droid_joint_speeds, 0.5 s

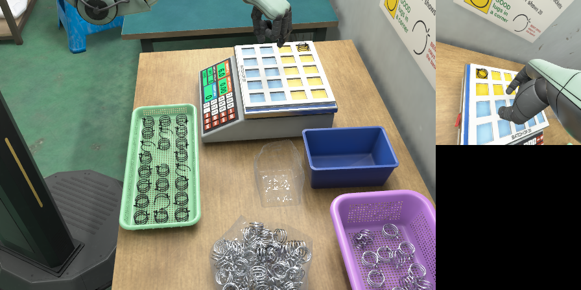R joints 58 34 80 -22 -84 34, 403 -621 180, 0 -1 -100, -10 -100 1, 20, tips 19 29 148, 20 84 150, 8 52 89, -13 48 79. Torso joints 654. Base. Camera -580 -956 822, 62 33 -71, 43 -90 -4

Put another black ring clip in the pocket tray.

[0.14, -0.52, 0.85, 0.08, -0.26, -0.21, 0.83, 0.000, 0.000, 0.000, 0.000, 0.000, 0.000, 0.000, 0.000, 0.000, 0.000, 0.000, 0.000, 0.000, 0.000, 0.000, 0.000]
